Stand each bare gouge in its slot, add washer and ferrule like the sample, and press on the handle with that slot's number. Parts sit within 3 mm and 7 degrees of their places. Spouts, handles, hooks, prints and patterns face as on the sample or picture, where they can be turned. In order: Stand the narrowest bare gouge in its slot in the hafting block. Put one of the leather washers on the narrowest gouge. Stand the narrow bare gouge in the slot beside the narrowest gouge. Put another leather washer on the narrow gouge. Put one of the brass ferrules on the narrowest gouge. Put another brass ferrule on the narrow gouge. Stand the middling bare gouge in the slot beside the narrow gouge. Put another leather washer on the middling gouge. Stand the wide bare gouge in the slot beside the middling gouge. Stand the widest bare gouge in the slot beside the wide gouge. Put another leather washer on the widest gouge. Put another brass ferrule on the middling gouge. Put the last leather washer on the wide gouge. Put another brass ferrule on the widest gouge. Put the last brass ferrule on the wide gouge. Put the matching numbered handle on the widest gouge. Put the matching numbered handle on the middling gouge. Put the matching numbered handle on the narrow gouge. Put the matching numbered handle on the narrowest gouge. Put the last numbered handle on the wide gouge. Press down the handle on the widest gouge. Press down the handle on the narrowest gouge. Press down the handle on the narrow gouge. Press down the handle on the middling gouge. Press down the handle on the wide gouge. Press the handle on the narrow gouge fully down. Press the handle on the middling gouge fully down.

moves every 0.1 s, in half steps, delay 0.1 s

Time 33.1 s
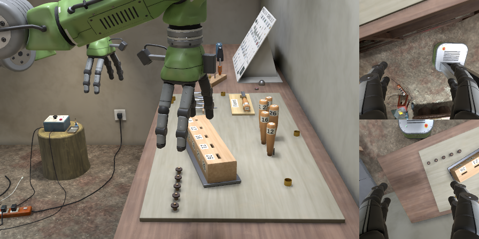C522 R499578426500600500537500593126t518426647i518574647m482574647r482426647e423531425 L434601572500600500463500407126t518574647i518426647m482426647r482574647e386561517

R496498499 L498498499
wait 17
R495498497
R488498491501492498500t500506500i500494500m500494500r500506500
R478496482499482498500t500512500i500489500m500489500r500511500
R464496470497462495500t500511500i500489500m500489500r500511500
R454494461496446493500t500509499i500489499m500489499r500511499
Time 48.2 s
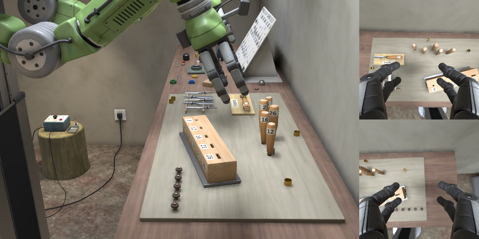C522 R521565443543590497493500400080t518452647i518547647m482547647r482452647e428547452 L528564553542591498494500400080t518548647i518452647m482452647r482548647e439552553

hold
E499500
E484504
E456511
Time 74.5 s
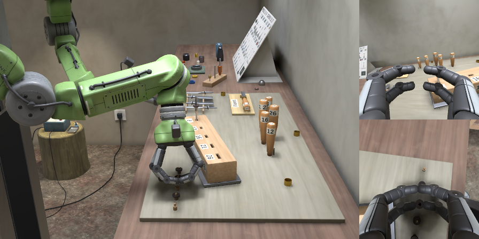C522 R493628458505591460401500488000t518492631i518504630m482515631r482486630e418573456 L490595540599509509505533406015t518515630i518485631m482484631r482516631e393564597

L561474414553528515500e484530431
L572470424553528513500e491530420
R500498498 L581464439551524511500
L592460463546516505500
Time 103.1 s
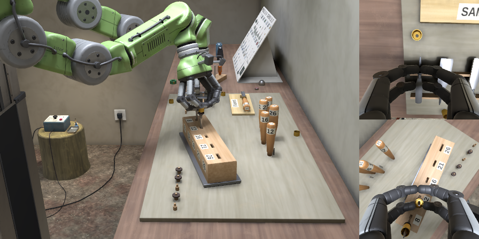C522 R511606515525591467420500440000t518492630i518505630m482514630r482486631e441561482 L515632630503600500495500400000t518509631i518493631m482487631r482514630e453561581

Lt500498497i500506496
Lt500497498r500495498
Li500506497m500506498r500494498
L498498498t500496498
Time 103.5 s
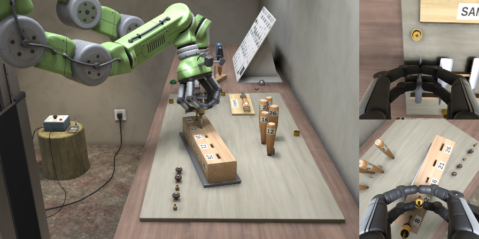C522 R511606515525591468420500440000t518492630i518505630m482514630r482486631e441561482 L515632629503600500495500400000t518509630i518494630m482488630r482513630e453561581

L498490498
L498484498i500506496m500506497r500493497
L498478498
L498480498
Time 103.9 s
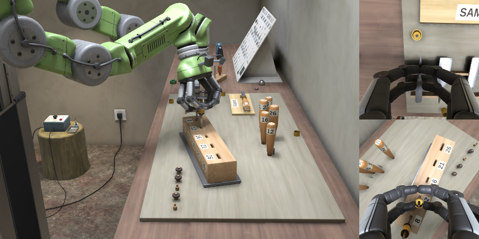C522 R511606515525591468420500440000t518492630i518505630m482514630r482486631e441561482 L515630629503600500495500400000t518509630i518494631m482488631r482513631e453561581

L498484498
L498492498
hold
hold
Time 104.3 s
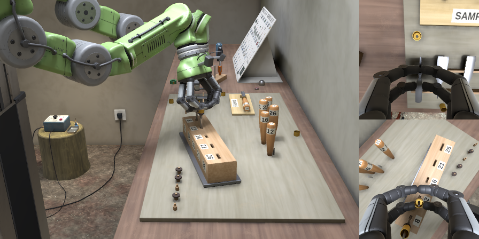C522 R511606515525591468420500440000t518492630i518505630m482514630r482486631e441561482 L515628629503600500495500400000t518509630i518494631m482488630r482513631e453560581

Rt500499500i500499499m500498499r500503498 L507494488502500498500
R498498498t500495500i500506500m500501499r500499499 L518486473502500496500
Rt500490501i500514501m500505500r500496500 L531474448501498490500
R498496498t500489501i500515501m500506500r500495500 L542464429503498482500
